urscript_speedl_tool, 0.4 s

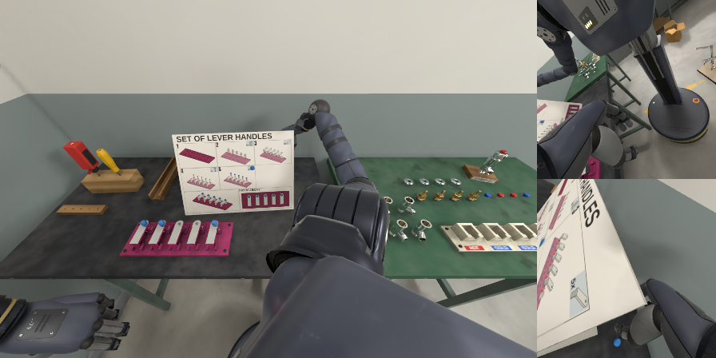R 72 464 634, -6 99 -11, -80 2 59, 31, tips 15 24 124, 24 70 126, 6 70 125, -10 41 66, -22 39 60. L -311 450 24, -1 100 0, -99 -1 -12, 31, tips 15 -24 124, 24 -69 125, 6 -70 125, -10 -40 66, -21 -39 59. Base. Head -60 45. Camera 1469, 0 71 71, 100 0 0

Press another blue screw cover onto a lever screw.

speedl(in_tool([-0.086, -0.048, 0.123, -0.03, -0.25, -0.20]), a=5) # right
rq_move(170) # right
set_thumb([0.000, 0.000, 0.000]) # right
set_index([0.000, 0.000, 0.000]) # right
set_middle([0.000, 0.000, 0.000]) # right
set_ring([0.000, 0.000, 0.000]) # right
set_little([0.000, 0.000, 0.000]) # right
speedl(in_tool([0.000, 0.000, 0.000, 0.00, 0.00, 0.00]), a=5) # left
rq_move(172) # left
set_thumb([0.000, 0.000, 0.000]) # left
set_index([0.000, 0.000, 0.000]) # left
set_middle([0.000, 0.000, 0.000]) # left
set_ring([0.000, 0.000, 0.000]) # left
set_little([0.000, 0.000, 0.000]) # left
set_base([0.000, 0.000, 0.000])
set_head([0.00, 0.00])
